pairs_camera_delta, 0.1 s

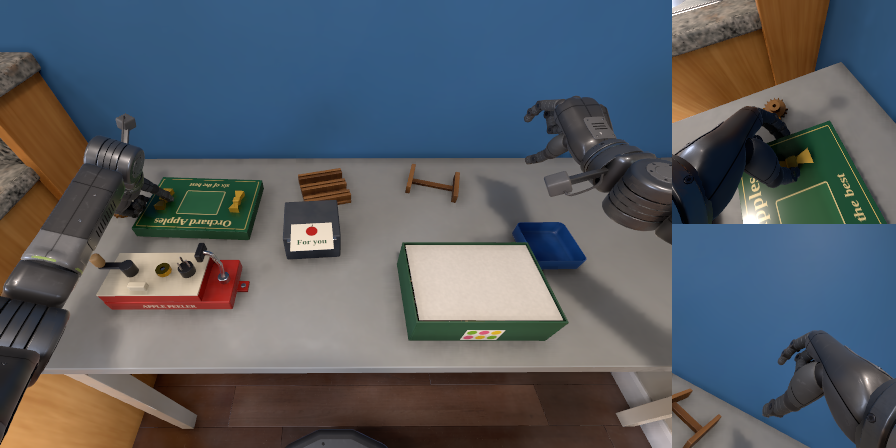R 359 -172 567, -8 -17 98, -6 -98 -18, 46, tips 15 -7 124, 21 68 125, 5 41 64, -10 38 59, -22 37 54. L -436 -57 753, 26 26 93, 96 -17 -22, 49, tips 14 -11 124, 24 -74 125, 6 -76 125, -10 -40 62, -21 -39 56. Base. Head 0 46. Camera 572, 0 -66 -75

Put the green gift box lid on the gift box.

R: position x=+0 y=+0 z=-1 grip=+1 thumb thumb_x=+0 thumb_y=+0 thumb_z=+0 index index_x=+0 index_y=-1 index_z=+0 middle middle_x=+0 middle_y=+0 middle_z=+0 ring ring_x=+0 ring_y=+0 ring_z=+0 little little_x=+0 little_y=+0 little_z=+0 | L: position x=+0 y=-32 z=-37 rotation rx=+0.0 ry=+0.1 rz=+0.0 grip=-15 thumb thumb_x=+2 thumb_y=-13 thumb_z=-1 index index_x=-1 index_y=+6 index_z=-1 middle middle_x=+0 middle_y=+7 middle_z=-2 ring ring_x=+0 ring_y=+0 ring_z=-3 little little_x=+1 little_y=+0 little_z=-2 | base forward=+0 left=+0 turn_left=+0.0 | head pan=-0.1 tilt=+0.0
